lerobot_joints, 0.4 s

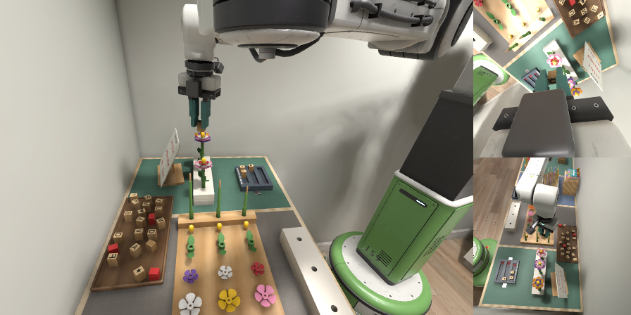R joints -21 90 97 131 94 85 16, 671 -243 291, 0 0 -100, 81 -59 0, 19. Torso joints 570. Base. Camera 798 305 508, -35 -79 -49, -93 36 8
{"j1.pos": -21.2, "j2.pos": 90.2, "j3.pos": 96.7, "j4.pos": 131.5, "j5.pos": 94.4, "j6.pos": 84.9, "j7.pos": 15.8, "grip.pos": 20, "t1.pos": 570.0, "forward.pos": 0.0, "left.pos": 0.0, "turn_left.pos": 0.0}

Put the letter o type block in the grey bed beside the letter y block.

{"j1.pos": -10.9, "j2.pos": 83.7, "j3.pos": 103.3, "j4.pos": 137.6, "j5.pos": 104.1, "j6.pos": 85.7, "j7.pos": -14.5, "grip.pos": 14, "t1.pos": 570.4, "forward.pos": 0.0, "left.pos": 0.0, "turn_left.pos": 0.0}
